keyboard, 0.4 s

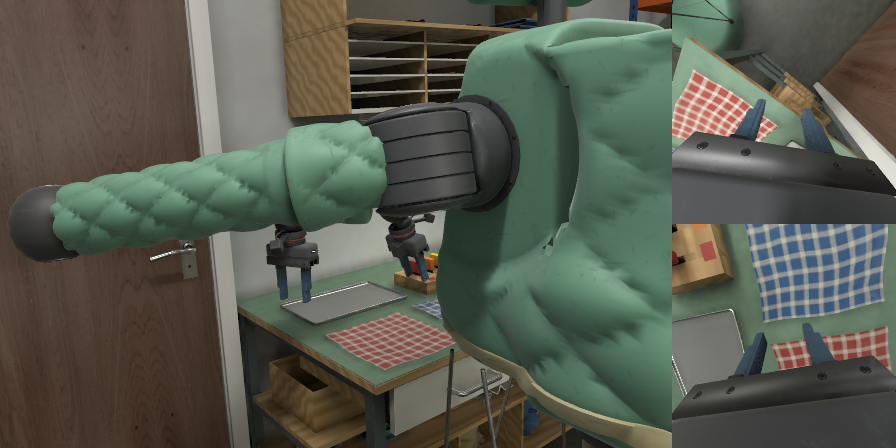R 193 431 1420, 27 94 20, 58 0 -81, 51. L -115 393 1181, 0 100 0, -87 0 50, 51. Base. Camera 1346, -1 19 98, 100 6 0

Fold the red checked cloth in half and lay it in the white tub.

R> d1 f21 s38 k5 j6 L> d53 f40 w10 e10
